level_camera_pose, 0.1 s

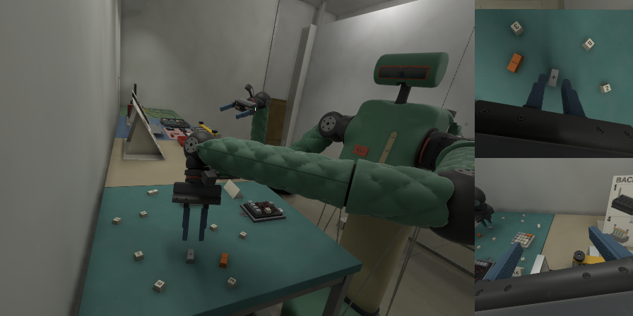R -19 95 1053, -73 35 -59, -66 -12 74, 110. L -53 335 451, 7 90 -43, -99 0 -17, 26. Base. Camera 391, 4 28 96, 99 -15 0
R495524513427535441434488574110 L487584363507590457401500483026 B500500500

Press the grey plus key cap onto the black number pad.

L487587361507590457401500484026
